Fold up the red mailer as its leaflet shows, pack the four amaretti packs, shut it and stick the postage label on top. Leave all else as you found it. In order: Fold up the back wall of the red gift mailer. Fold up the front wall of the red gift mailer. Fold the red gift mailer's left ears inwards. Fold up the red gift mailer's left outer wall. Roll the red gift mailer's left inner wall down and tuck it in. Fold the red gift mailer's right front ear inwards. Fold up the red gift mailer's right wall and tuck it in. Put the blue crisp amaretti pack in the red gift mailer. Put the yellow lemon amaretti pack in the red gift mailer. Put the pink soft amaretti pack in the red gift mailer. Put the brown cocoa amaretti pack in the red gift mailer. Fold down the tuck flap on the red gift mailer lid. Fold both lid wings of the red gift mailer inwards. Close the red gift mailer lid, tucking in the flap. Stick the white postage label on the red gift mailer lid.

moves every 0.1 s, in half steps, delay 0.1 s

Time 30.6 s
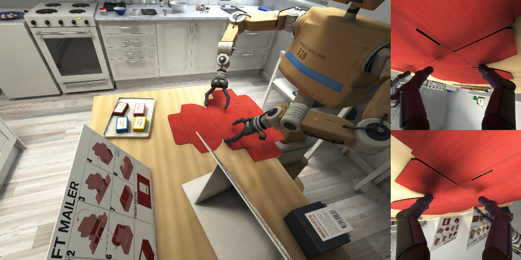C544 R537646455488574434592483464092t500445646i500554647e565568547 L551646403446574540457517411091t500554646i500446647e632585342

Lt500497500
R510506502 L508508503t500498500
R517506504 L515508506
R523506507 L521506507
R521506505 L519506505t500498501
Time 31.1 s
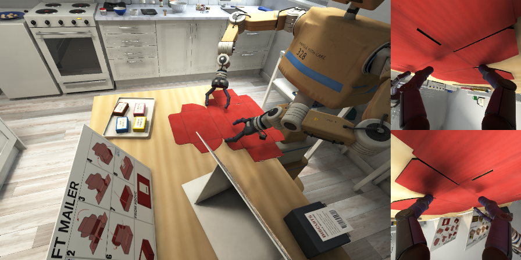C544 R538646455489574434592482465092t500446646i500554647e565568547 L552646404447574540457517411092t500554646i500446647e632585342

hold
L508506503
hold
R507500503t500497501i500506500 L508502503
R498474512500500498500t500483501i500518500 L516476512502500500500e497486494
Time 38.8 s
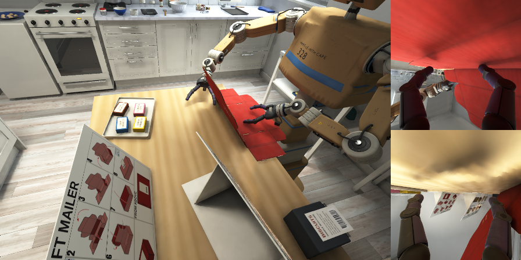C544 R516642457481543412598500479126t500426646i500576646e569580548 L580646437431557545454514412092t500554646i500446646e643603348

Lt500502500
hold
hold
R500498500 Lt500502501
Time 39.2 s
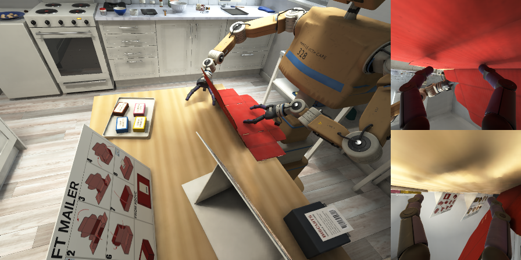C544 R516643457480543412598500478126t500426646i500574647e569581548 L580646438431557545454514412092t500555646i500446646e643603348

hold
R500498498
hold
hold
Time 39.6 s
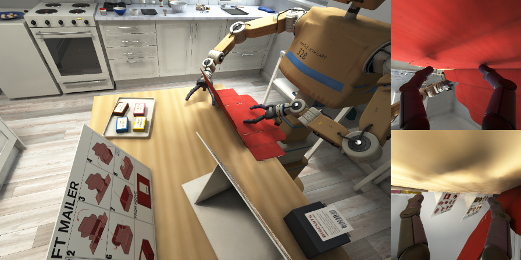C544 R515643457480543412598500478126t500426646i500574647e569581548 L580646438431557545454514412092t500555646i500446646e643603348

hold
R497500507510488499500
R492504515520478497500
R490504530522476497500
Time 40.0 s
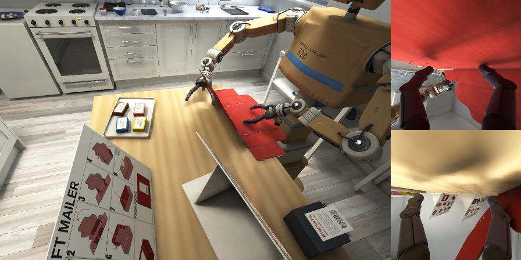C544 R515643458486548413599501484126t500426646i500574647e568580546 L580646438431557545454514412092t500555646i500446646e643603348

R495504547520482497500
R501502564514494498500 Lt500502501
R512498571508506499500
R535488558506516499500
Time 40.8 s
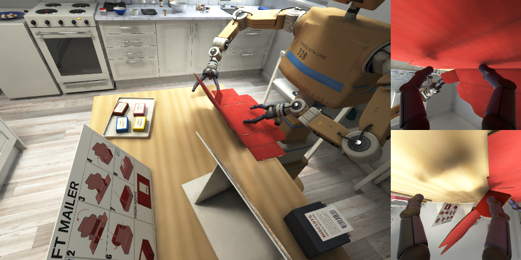C544 R526640477478561424596501472126t500426646i500572647e572567564 L580646438431557545454514412093t500555646i500446646e643604348

R556482453506532497500i500503499
R537498438506534497500
R516514433508532497500i500504498
R495528436506526497500
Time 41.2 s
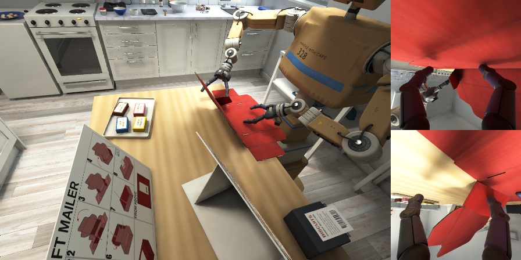C544 R535639467461565435586500449126t500426646i500573647e573568565 L580646438431557545454514412093t500555646i500446646e643604348

R478538447504518497500e473522429
R483526470
R495506491
R500500500i500499501 Lt500502501
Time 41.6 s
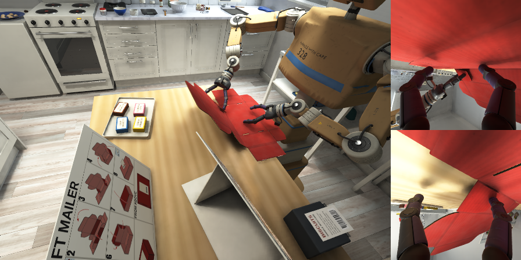C544 R532644459456567440580500440126t500426646i500576645e568572552 L580646437431557545454514412092t500555646i500446646e643604348

R503496504
R516482528498490502500i500498501
R528468554496480503500i500498501
R520470568494474503500i500498501
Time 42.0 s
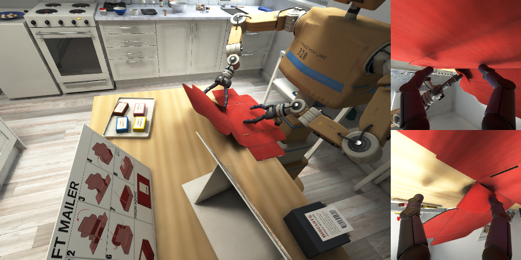C544 R534642462458566438583500444126t500426646i500575646e569571555 L580646437431557545454514412092t500554646i500446646e643604348

R506480570492472501500
R522490568489480496500
R550496563487492492500
R567498559484500488500
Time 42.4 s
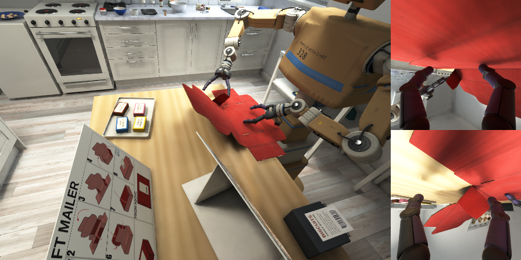C544 R540638477469562428590496458126t500426646i500574647e577567571 L580646438431557545454514412092t500555646i500446646e643604348

R574500552484504488500
R575502545486504488500
R573502542488504486500
R544500526493504491500
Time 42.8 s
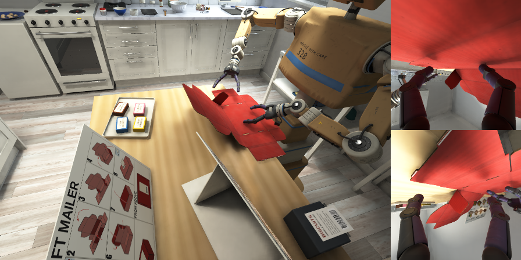C544 R556639489472557423588484456126t500426646i500574647e590567585 L580646438431557545454514412093t500555646i500446646e643604348

R515500506
Lt500501500
hold
hold
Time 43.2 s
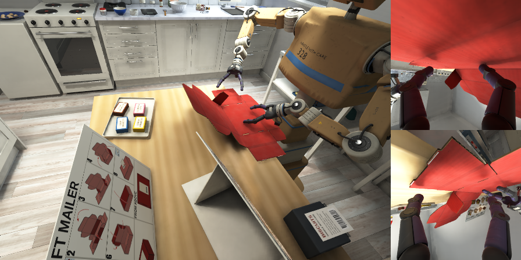C544 R560639491472556422587480455126t500426646i500574647e595567588 L580646438431557545454514412093t500555646i500446646e643604348

hold
Lt500501501
hold
R500500498
hold
Lt500500501
R500498498
R500494498 L506526501
R500484498e502490502 L506516501e516496500
R500470498e508480503 L506500501e527490504
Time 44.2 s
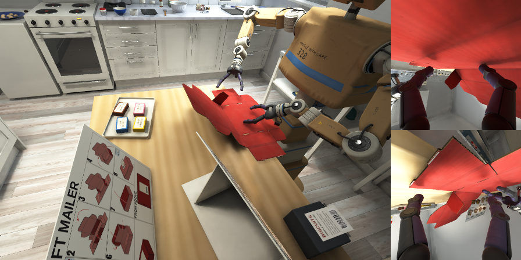C544 R559639490473556422587480455126t500426646i500574647e595567588 L580646438431557545454514412093t500555646i500446646e643603348

R502456500e511472504 L504478501t500500501e527478504
R504448499e513466506 L504456501e523472503
R504446499e511464504 L506448501e519468503
R504454499e506466501 L506456501t500500499e515466504
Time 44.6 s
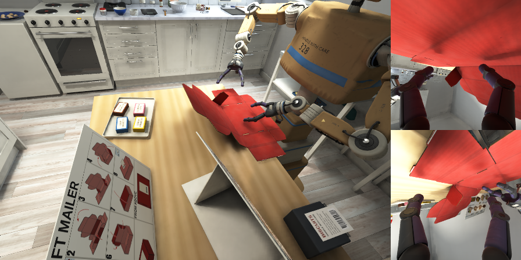C544 R559630490473556422587480455126t500426646i500574647e597561589 L580641438434558547454518413093t500555647i500446646e648600349

R504456499e504464499 L504456499e511466506
R502456498e502466500 L502456500e511468506
R502458498e504468499 L502460500e511468506
R504460499e504468499 L502460500e511468506
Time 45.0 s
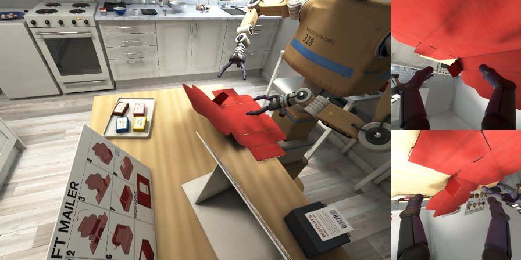C544 R559620490473556422587480455126t500426646i500574647e599553590 L580632438434558548454519413093t500555646i500446646e651593350

R504458499e504468499 L504460499e511468506
R502458498e504468499 L502458500e511468506
R502460498e504470499 L502460500e513470508
R502466498e504474497 L502466498e518472512
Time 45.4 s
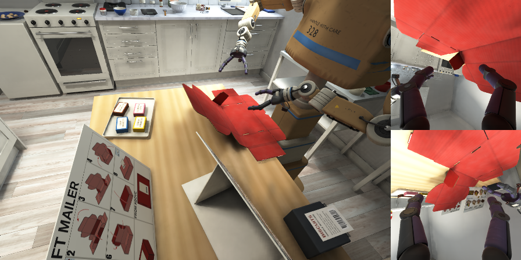C544 R559612491473556422587480455126t500426646i500574647e600546590 L580623438434558548454519413093t500555646i500446646e654586352

R504482499e504488497 L504482497e518486512
R504494499e502500498
Re500504498
hold
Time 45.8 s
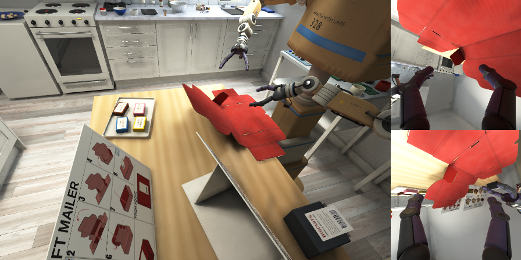C544 R559608491473556422587480455126t500426646i500574647e601542590 L580619438434558548454519413093t500555646i500446646e657582354

hold
R506500499498500498500t500501500i500499500 L502498500502500500500t500499500i500502500
R519510505492508489500t500512500i500488500 L498500500505496495500t500488500i500512500
R532524509485516478500t500512500 L492504501511492490500t500488500i500512500
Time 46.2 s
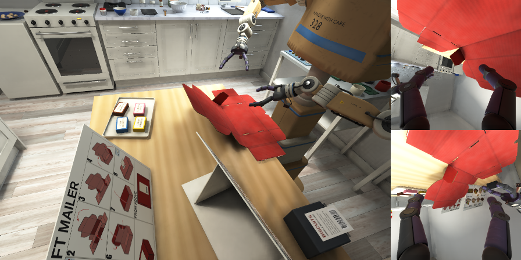C544 R560608491473555421587478455126t500427646i500573647e601542590 L580619438435558548454521413091t500554646i500447646e657582354

R538530513482518474500t500510499i500490499 L490504503512490488500t500490500i500512500
R540530512482518472500t500507499i500490499 L490504503512490488500i500505500
R540530512480518473500t500506500i500489500 L490506501512490488500t500497500i500505500
R540532512480516473500t500505500i500488500 L490506501512492488500t500496500
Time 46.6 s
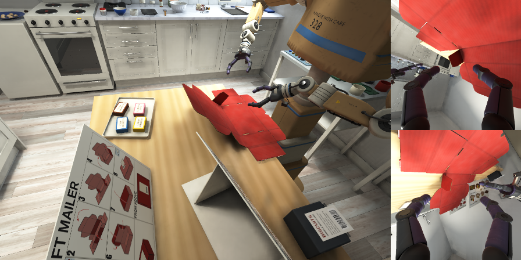C544 R567615493473550418573455449099t500441646i500557647e605544591 L578621439436559549463532413066t500542646i500459647e655583355

R542532512482516472500t500506500i500488500 L490506501512490488500t500498500i500512499
R540530510482516472500t500507500i500489500 L490504501512490488500t500498500i500501500
R540532510481516470500t500508500i500490500 L490504501512490488500
R540532510481516470500t500508500i500495500 L490506501510490488500
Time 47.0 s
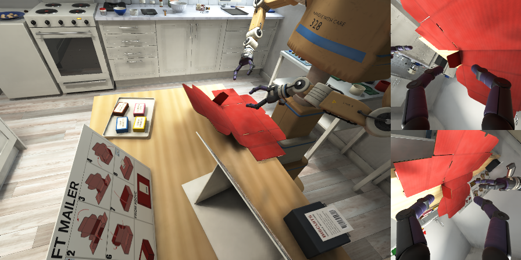C544 R576622496473544414555434449077t500449646i500543647e608548591 L575622440438560550473543414057t500539646i500466646e653583357

R542532508481514470500t500508500i500496500 L490506501510490488500t500499500
R543534506480514471500t500508500 L490506501512490486500
R543536502480514471500t500499500i500494499 L490506501512490486500
R542536500481512470500t500507499i500484497 L490508501512490488500
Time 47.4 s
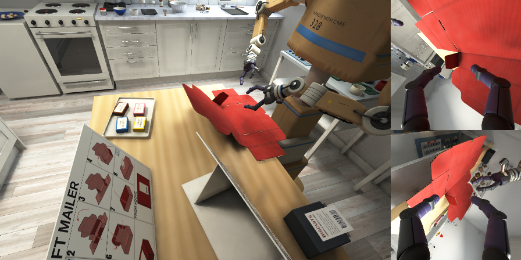C544 R584630498472537411533417455062t500459646i500538647e612555590 L572624440440562551484553417059t500538646i500463646e651584360

R546540493480512471500t500504500i500496500 L490508501512490488500
R546542483480512473500t500503500i500505501 L490510501510490488500
R549548464480512473500 L488512502510490488500
R549552446480510477500 L490516503510490488500
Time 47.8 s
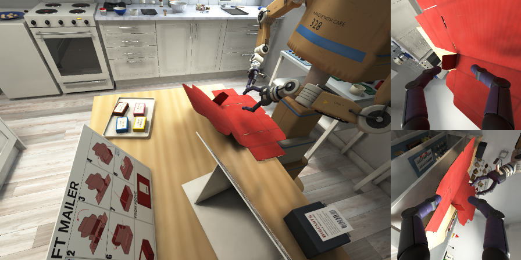C544 R594639496472529408509406467055t500462646i500534646e617565585 L569627441442563552496561421059t500538646i500463646e650585362

R544548425483508482500 L492524501510490488500
R537540408488506486500 L492534501508492489500
R520522400493504491500 L496544499505496493500
R509504394497502494500 L501552496
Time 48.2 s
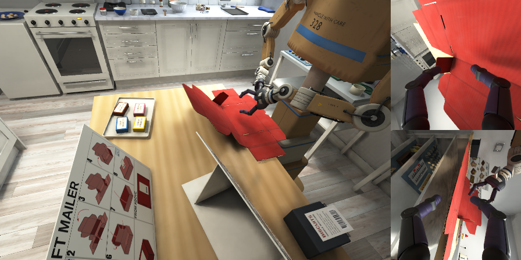C544 R602649479470521407495402479059t500462646i500537647e625581572 L567634442444564552506566425059t500538646i500463646e649586366

R504486392500500498500e488530447 L506554489
R505472400502498502500e482520458 L506548487
R507456438503490508500 L507530491
R507446481504480514500 Lt500508502
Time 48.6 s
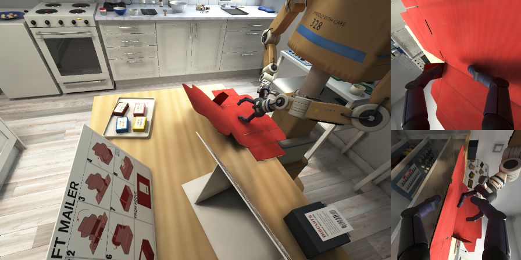C544 R603645457471520406495402480059t500462646i500537647e625588560 L567643439444564552506567426050t500529644i500463646e650587368

R500446500505472519500 L507512503500500498500t500513502
R494450499505470521500 Lt500516503
R489458496505474523500t500505500 Lt500519503
R485462494506476527500t500507500 Lt500522504
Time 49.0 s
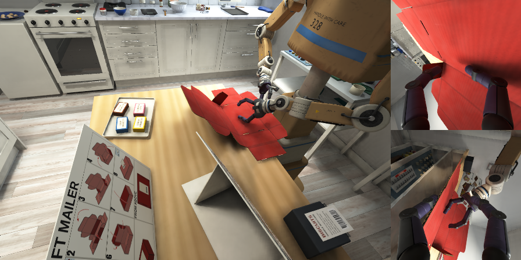C544 R603636456486522403513404476064t500457646i500537647e615583565 L567644439443564552506566425047t500526643i500463646e650587368

R480466491506478529500t500508500 Lt500524504
R476470489507478531500t500508500 L508514503t500526503
R474474490507478531500t500508500 Lt500527502
R470480486507478531500t500509500 Lt500529502
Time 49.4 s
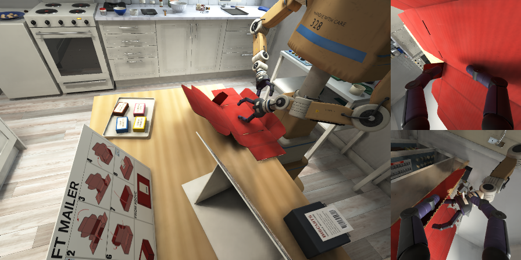C544 R600630454497526404536410474062t500459646i500537647e605578567 L567643439443564552506566425050t500529644i500463646e650587368

R459484482511480531500t500508499 Lt500530501
R448492477515484530500t500506499 Lt500530501
R437504471516486528500 Lt500529500
R442522474520488523500t500499500e451486459 Lt500530500
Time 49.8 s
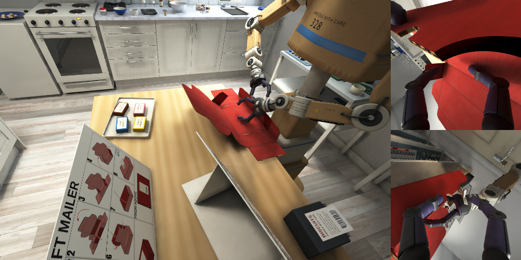C544 R592629451504535407557423473053t500468645i500537647e596574564 L567643440443564552506566425054t500533645i500463646e650587368

R446536476523492517500
R452544479524496509500t500495501 Lt500531500
R470530486517498504500t500493501
Rt500488502
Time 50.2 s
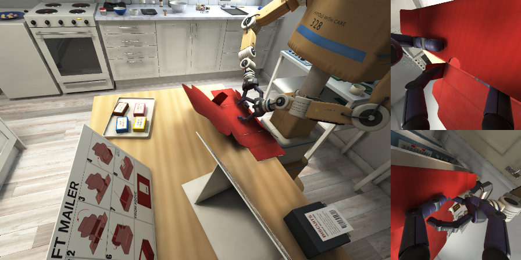C544 R583636447505549413566433466046t500474644i500537647e588572555 L567642440443563552505566425055t500534645i500463646e650587368

Rt500483502 Lt500530499
R487510496t500480503 Lt500530499
Rt500477503
Rt500474503
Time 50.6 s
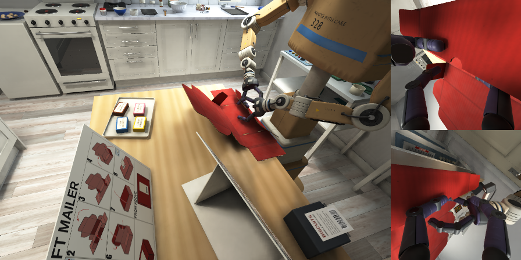C544 R583637447504551414566434464045t500475644i500537647e587572554 L567642440442563552505566425056t500535645i500463646e650587368

Rt500471502
Rt500469502 Lt500530498
Rt500467502
Rt500466501
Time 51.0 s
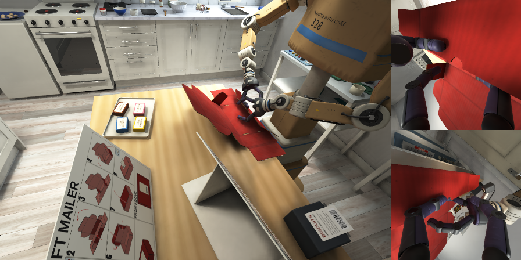C544 R583637446505551414567434465049t500472644i500537647e587572554 L567642440442563552505567426056t500536645i500463646e650587368

R486510498500502500500t500465500
Rt500464500
Rt500463499 Lt500529499
Rt500462499
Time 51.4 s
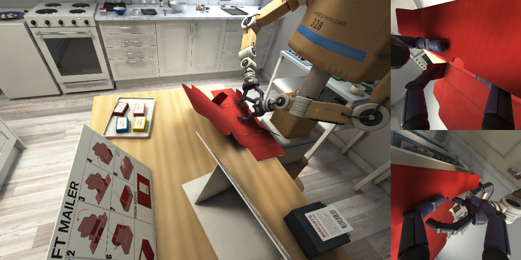C544 R583636446505550414566434466052t500468645i500537647e587572554 L567642440442563553504567426057t500536645i500463646e650587368

Rt500462498
Rt500462498
Rt500461498
hold
Lt500528500
Rt500461497
hold
Rt500461497
hold
hold
Rt500460497
hold
hold
Rt500460496
Lt500527500
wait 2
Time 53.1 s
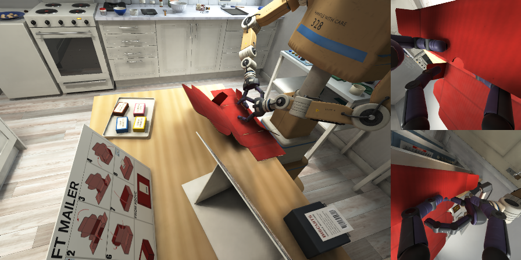C544 R584636446506550414566434466056t500465645i500537647e587572554 L567642440442562553504567426056t500536645i500463646e650587368

hold
hold
hold
hold
hold
hold
hold
Lt500527500
hold
hold
Rt500460497
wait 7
Lt500526500
hold
Rt500461496
hold
R480516501
R489502508494502501500
R502484514486502500500
R513478520483504496500
R523478521482506490500t500474497
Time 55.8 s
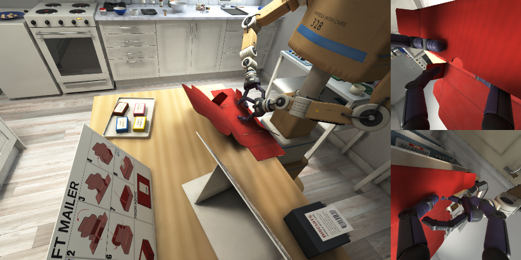C544 R585633446505546411566432469067t500453645i500537647e588572556 L567642440442562553505567426056t500535645i500463646e650587368

R531482520486508486500t500486498
R537488517487510482500t500497500
R539492515487510480500t500506502
R534496513487510482500t500512502 Lt500528501
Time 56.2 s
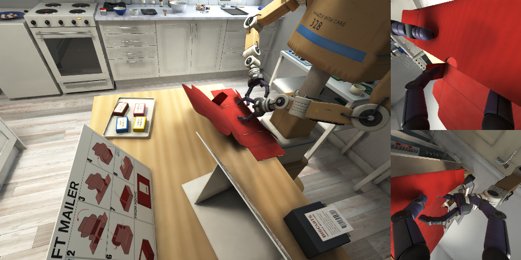C544 R591628450504535407558423473087t500434644i500537647e594573563 L567642440443563552505567426055t500535645i500463646e650587368

R530502512489512481500t500515502
R528506510491512481500t500517501
R519504507494508489500t500515500
Rt500510500 Lt500529500
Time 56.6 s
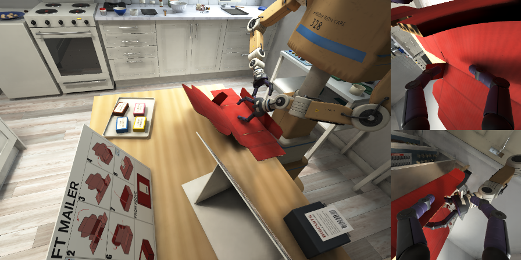C544 R598629453501528404545414475069t500451647i500537647e601576566 L567642440443563552505567426055t500534645i500463646e650587368

hold
Rt500502500
hold
Lt500529499
hold
R504498497 Lt500530499
hold
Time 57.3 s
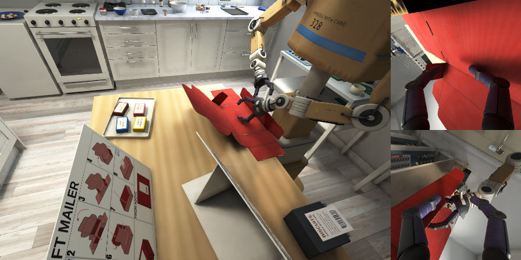C544 R599629454500527404543413476059t500461646i500537647e602576566 L567642440443563552505566425055t500534645i500463646e650587368

hold
hold
L507522495499498496500
R500498498500498500500 L505522495499496496500t500530499
R485496496503492510500 L505522495501496496500
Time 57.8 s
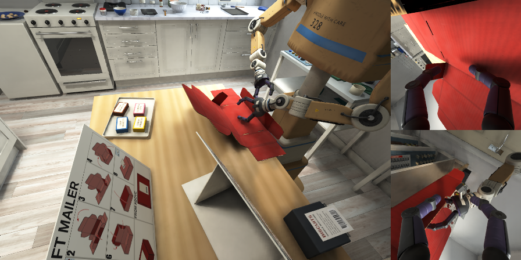C544 R599629453500527404543413476059t500461646i500537647e602576566 L567643440442563552506566425055t500534645i500463646e650587368

R469492493509486519500
R456496486513484522500
R450504479516484524500e450480473 Lt500531500
R448514477516486524500e452484465
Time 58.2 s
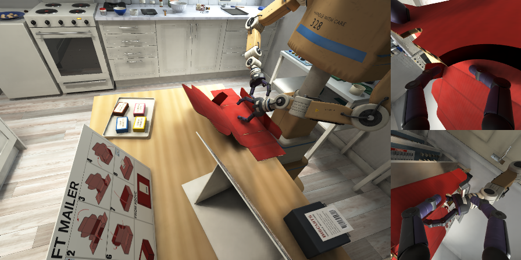C544 R592629452505534406556421475059t500462646i500537647e596573564 L566643440442563551507567426055t500534644i500463646e650588369

R450526477517490520500
R456536478522494511500
R465540481523498505500t500498500
R476528487515500504500t500496500
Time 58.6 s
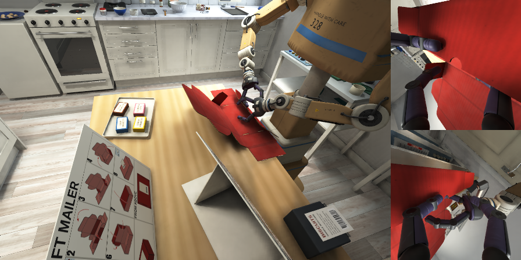C544 R583635447508547412566432469053t500468645i500537647e588571556 L566643440442563551507567426055t500535645i500463646e650588369

Rt500488502 Lt500531500
Rt500483502
R491508493t500481503
Rt500478503
Rt500475503
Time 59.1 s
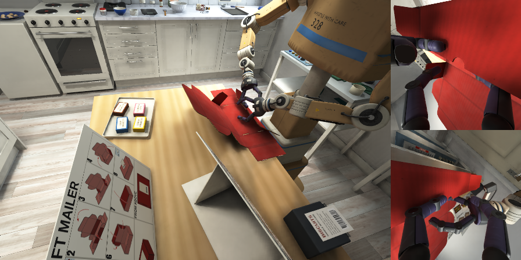C544 R582637447506551414567434466047t500474644i500537647e586571554 L566642440442563551507567426056t500535645i500463646e650588369

Rt500473503
Rt500471502
Rt500469502
Rt500467501
Rt500465501
Rt500464501 Lt500530499
Rt500463500
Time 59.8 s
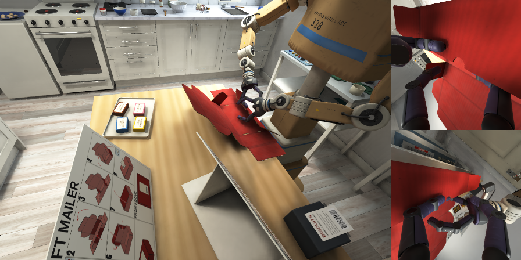C544 R582636447507551414567434466050t500470644i500537647e586571554 L566642440441563551507567426056t500536645i500463646e650588369

Rt500462499
Rt500461499 Lt500529500
Rt500461499
Rt500461498
Rt500460498
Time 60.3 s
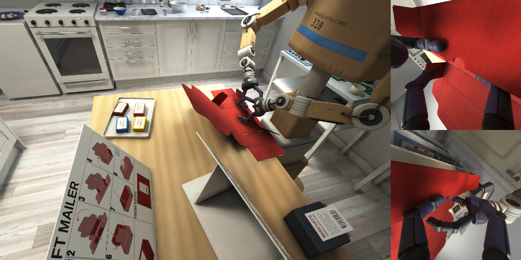C544 R583636447507551414567434467053t500468645i500537647e586571554 L566642440441563551507567426056t500535645i500463646e650588369

hold
Rt500460498
Rt500459497
hold
Rt500459497
Rt500459497 Lt500529500
Rt500459497
hold
Rt500458497
hold
Lt500528500
hold
hold
Rt500459496
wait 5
R484516498
R494500503492502499500
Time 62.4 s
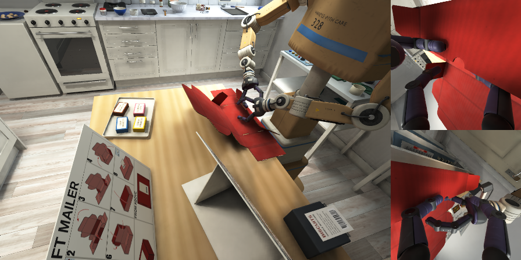C544 R583636447507550414567434467055t500466644i500537647e586571554 L566642440441563551507567426056t500535645i500463646e650588369

R506484511484502498500
R517476518483504494500
R526476523482506490500t500473496
R533484521484508486500t500485498
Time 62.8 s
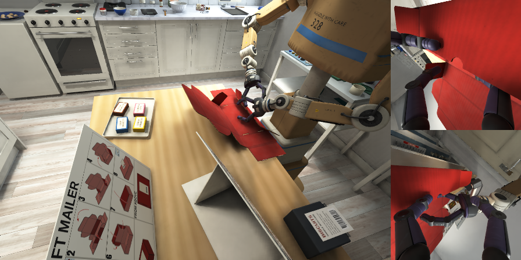C544 R586630448506541409565429472080t500441645i500537647e589571558 L566642440442563552507567426055t500534645i500463646e650588369

R537488519487510482500t500497500
R539492515487508480500t500506502
R537498515487508482500t500512503 Lt500529499
R532502513489510481500t500515502
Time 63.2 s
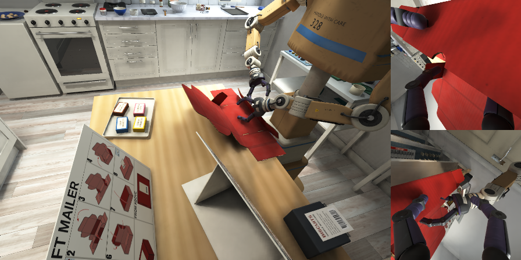C544 R594628452505532405554419476083t500437645i500537647e595573564 L566642440442563551507567426055t500534645i500463646e650588368

R528504510491512481500t500518501
R517502506496508486500t500516500 Lt500530500
Rt500511500
R502500498500500500500
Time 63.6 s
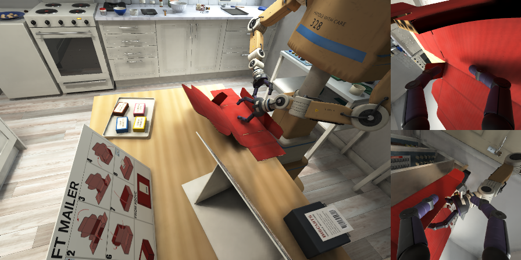C544 R598629454502527404543413477063t500458646i500537647e601575566 L566643440442563551507567426055t500534644i500463646e650588369

R502500498 Lt500530500
R502492500500500502500t500505500i500494500 L508516497
R503460508509504509500t500502500i500498500 L506498501t500531500
R500430514521508517500t500507498i500489498e485456539 L505476503
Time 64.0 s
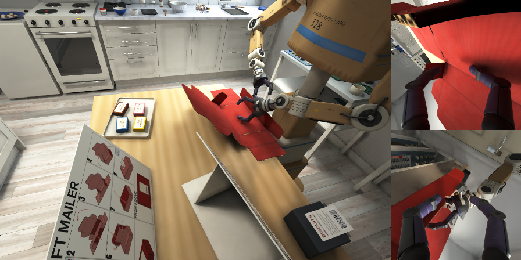C544 R598628454501528404544414476055t500463647i500535647e601575567 L566642440442563551507567426057t500536645i500463646e650588369

R492430515529508518500t500505500i500495500 L503460504500498498500
R482444513531508516500t500505500i500495500 L502450502t500516499
R473462510532506511500t500504501i500497501 L500442502t500495501
R465472509533508507500t500504499i500495499 L504442497498502500500t500479502
